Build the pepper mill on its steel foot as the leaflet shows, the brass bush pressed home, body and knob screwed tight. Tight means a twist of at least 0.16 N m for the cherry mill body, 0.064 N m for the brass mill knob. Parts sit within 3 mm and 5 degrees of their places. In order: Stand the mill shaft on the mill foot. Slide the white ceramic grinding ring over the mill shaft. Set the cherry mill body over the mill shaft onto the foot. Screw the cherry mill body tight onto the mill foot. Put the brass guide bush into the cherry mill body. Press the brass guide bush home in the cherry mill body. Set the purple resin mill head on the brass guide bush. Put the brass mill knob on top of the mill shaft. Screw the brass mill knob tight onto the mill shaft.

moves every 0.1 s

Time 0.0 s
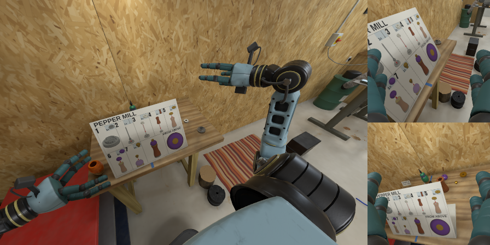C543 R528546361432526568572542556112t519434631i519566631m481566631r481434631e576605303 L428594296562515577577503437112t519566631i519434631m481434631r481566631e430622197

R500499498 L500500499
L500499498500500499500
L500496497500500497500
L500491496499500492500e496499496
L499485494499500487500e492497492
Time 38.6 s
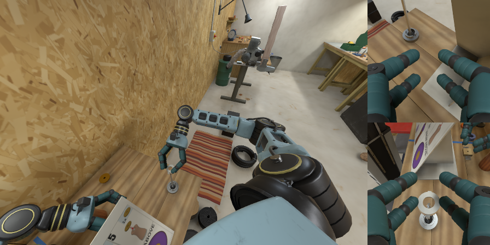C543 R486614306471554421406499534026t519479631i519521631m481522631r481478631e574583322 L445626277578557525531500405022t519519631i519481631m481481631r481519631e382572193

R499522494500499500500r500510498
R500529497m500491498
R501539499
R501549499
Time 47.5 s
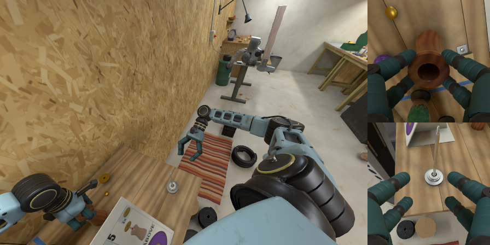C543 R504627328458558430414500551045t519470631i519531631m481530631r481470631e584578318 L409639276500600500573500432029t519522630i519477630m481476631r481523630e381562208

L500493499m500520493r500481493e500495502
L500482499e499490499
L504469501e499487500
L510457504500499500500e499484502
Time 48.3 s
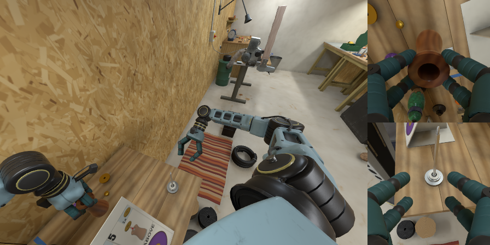C543 R504628328458558430414500551045t519470631i519531631m481530631r481470631e584579318 L419618282500600501575500434029t519522630i519478630m481476630r481523630e382554214

L550463522500496500500e515486543
L552466522500496499500e520485546
L553468521500495499500e523484545
L554471521500495499500
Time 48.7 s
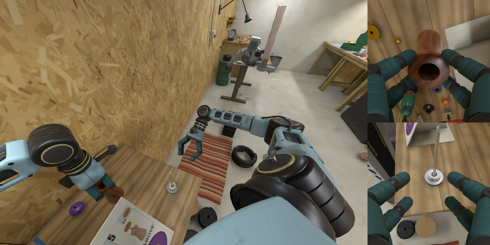C543 R504627328458558430414500551045t519470631i519531631m481530631r481470631e584578318 L436606289500600500578500438029t520522630i519478630m481476630r481523630e388548229

L555472521500495500500
L556474522500495500500
L557475521501494500500
L558478521501494499500
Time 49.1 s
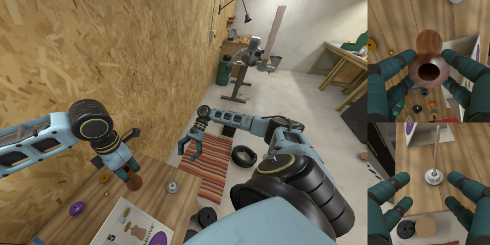C543 R504627328458558430414500551045t519470631i519531631m481530631r481470631e584578318 L455597297500600499582500443029t520522630i519478630m481476630r481523630e400543244

L559481520501494499500e545488535
L560485518501494499500e549489533
L558490516501494500500e549493529
L553495512501494500500e545496523
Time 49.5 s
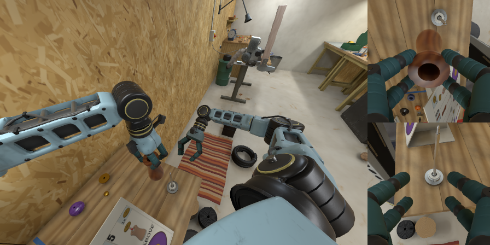C543 R503627328458558430414500551045t519470631i519531631m481530631r481470631e583578318 L475591304500600499586500449029t520522630i519478630m481476630r481523630e416540256

L541499508i501520493m501523491r501478492e535498516
L523500504
L508500501501499499500
L500499499
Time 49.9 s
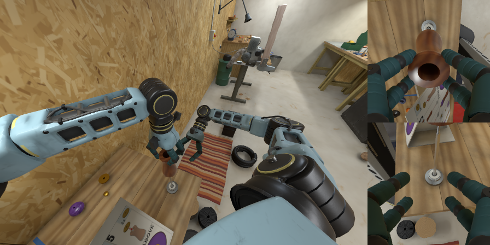C543 R503627328458558430414500551045t519470631i519531631m481530631r481470631e583579318 L486591306500600499588500453029t520522630i519478630m481476630r481523630e424539260

Lt499488497i501521493m501523491r501477492
L500499498501500500500i501521493m501523491r501477492
Li501520493m501523491r501477492
Lt499489497i501520493m501523492r501478492
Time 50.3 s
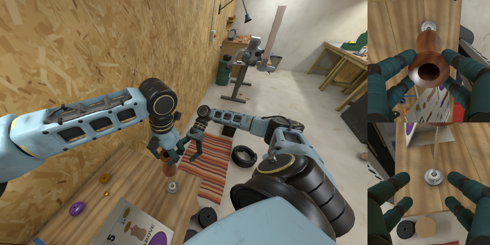C543 R503627328458558430414500551045t519470631i519531631m481530631r481470631e583578318 L486591306500600500588500453029t519523630i519478630m481476630r481524630e425539260

L499501498i501518494m501521493r501479493
L499507498t499490497i501518494m501520493r501480493
L499515498499500501500i501517494m501520493r501481493
L500522499i501517494m501520493r501481493
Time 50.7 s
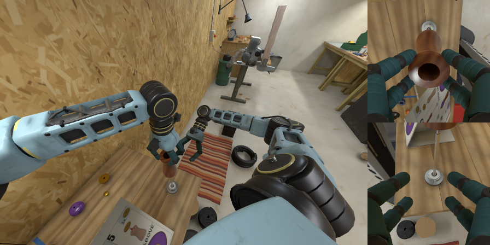C543 R503627328458558430414500551045t519470631i519531631m481530631r481470631e583578318 L486593306500600500588500453029t519523630i519478630m481476630r481524630e425540260

L500526499i502517494m501520493r501481493
L500533499i502517494m502520493r502481493
L500541498i502517494m502520493r502480493
L500547498i502517494m502520493r502480493
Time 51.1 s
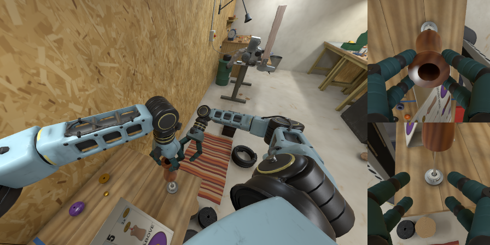C543 R503627328458558430414500551045t519470631i519531631m481530631r481470631e583578318 L486605307499600499588501453029t519523630i519478630m481476630r481524630e425545261

L500551497i502517494m502520493r502480493e502521503
L499552498i502517494m502520493r502480493
L499551498i502517494m502520493r502480493
L500546498i502517494m502520493r502480493
